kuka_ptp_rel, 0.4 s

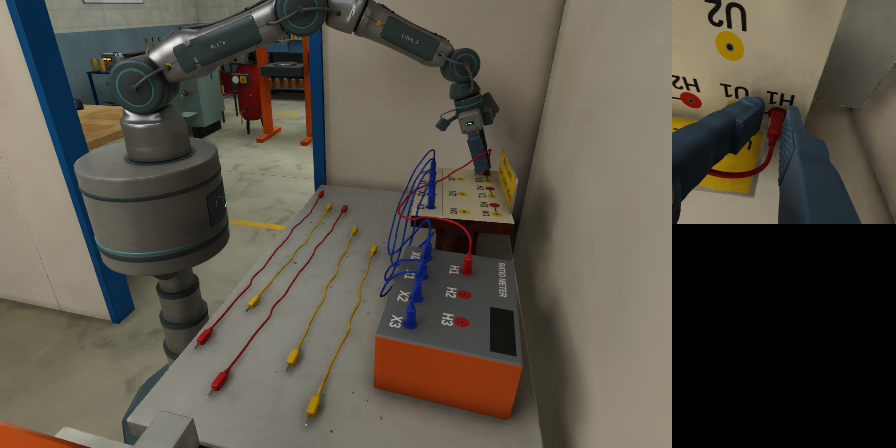R joints 0 62 52 -8 46 25, 852 -18 171, 33 -10 -94, 33 94 2, 21. Torso joints 310. Base. Camera 502 -1032 532, -2 89 -46, 100 1 -2

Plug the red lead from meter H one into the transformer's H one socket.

PTP_REL {A1 -0.08, A2 -1.47, A3 0.95, A4 0.03, A5 0.53, A6 -0.01}
